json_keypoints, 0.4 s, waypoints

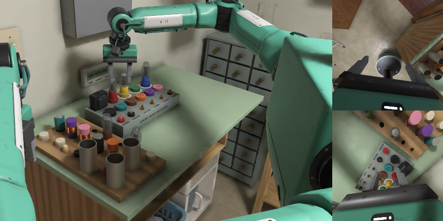R 590 -475 1099, 2 -7 -100, 96 29 0, 49. L 623 135 1165, 0 0 -100, 0 -100 0, 110. Base. Camera 310 555 1572, 9 -87 -49, -99 -14 6
{"right": {"points": [588.0, -466.0, 1219.1, 557.4, -484.7, 1099.5, 623.2, -464.6, 1099.4]}, "left": {"points": [622.7, 135.2, 1284.9, 622.5, 70.3, 1164.8, 622.5, 200.3, 1165.0]}, "base": [0.0, 0.0, 0.000]}

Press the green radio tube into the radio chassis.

{"right": {"points": [504.5, -314.9, 1200.1, 478.6, -348.1, 1082.6, 544.5, -328.1, 1082.6]}, "left": {"points": [622.5, 135.4, 1284.7, 622.4, 70.5, 1164.7, 622.4, 200.5, 1164.8]}}
